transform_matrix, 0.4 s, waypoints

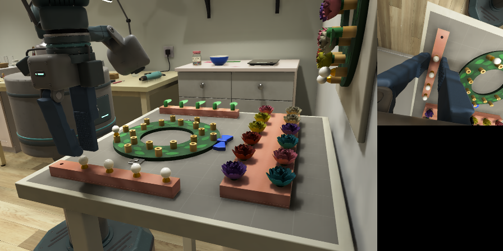R 558 -342 857, 0 0 -100, -17 99 0, 23. Camera 942 -617 1024, -52 80 -31, 84 53 -5
matrix: -0.986 -0.168 0.000 0.558 -0.168 0.986 0.001 -0.342 0.000 0.001 -1.000 0.857; gripper: 0.023

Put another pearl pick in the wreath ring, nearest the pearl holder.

matrix: -0.985 -0.173 0.002 0.558 -0.173 0.985 -0.001 -0.344 -0.002 -0.002 -1.000 0.833
